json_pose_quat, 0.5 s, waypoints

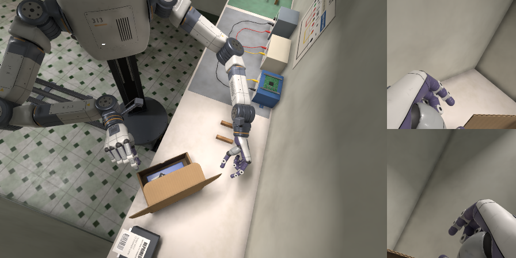R 639 -75 1124, 86 15 -49, 51 -13 85, 20, tips 14 22 124, 15 71 125, 7 43 74, -10 41 66, -22 38 59. L 752 227 1005, 30 -76 -57, -93 -37 0, 21, tips 15 -21 124, 15 -72 126, 7 -43 74, -10 -40 66, -21 -39 60. Base. Camera 831 -33 1720, -36 26 -90, 39 91 10
{"right": {"position": [0.639, -0.075, 1.124], "rotation": [0.280, 0.624, 0.597, 0.420], "gripper": 0.020, "thumb": [0.014, 0.022, 0.124], "index": [0.015, 0.071, 0.125], "middle": [0.007, 0.043, 0.074], "ring": [-0.010, 0.041, 0.066], "little": [-0.022, 0.038, 0.059]}, "left": {"position": [0.752, 0.227, 1.005], "rotation": [0.260, 0.733, -0.498, 0.384], "gripper": 0.021, "thumb": [0.015, -0.021, 0.124], "index": [0.015, -0.072, 0.126], "middle": [0.007, -0.043, 0.074], "ring": [-0.010, -0.040, 0.066], "little": [-0.021, -0.039, 0.060]}, "base": [0.000, 0.000, 0.000]}

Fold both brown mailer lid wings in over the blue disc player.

{"right": {"position": [0.660, -0.109, 1.161], "rotation": [0.104, 0.680, 0.593, 0.419], "thumb": [0.015, 0.022, 0.124], "index": [0.014, 0.071, 0.125], "little": [-0.021, 0.039, 0.059]}, "left": {"rotation": [0.260, 0.733, -0.498, 0.383], "thumb": [0.015, -0.022, 0.124], "middle": [0.006, -0.043, 0.074]}}
